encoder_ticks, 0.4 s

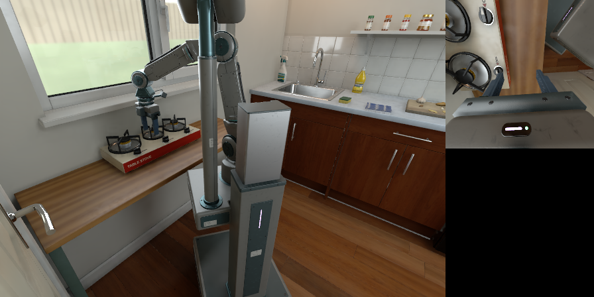R joints -25 7 39 111 -4 63 120, 249 357 209, 0 1 -100, -80 -60 -1, 70. Torso joints 429. Base. Camera -701 273 605, 85 -23 -48, -26 -97 0
1759,2123,2496,3314,1997,2768,3411,70,429,0,0,2048

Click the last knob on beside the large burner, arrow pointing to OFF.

1763,2113,2495,3316,2004,2776,3404,70,429,0,0,2048
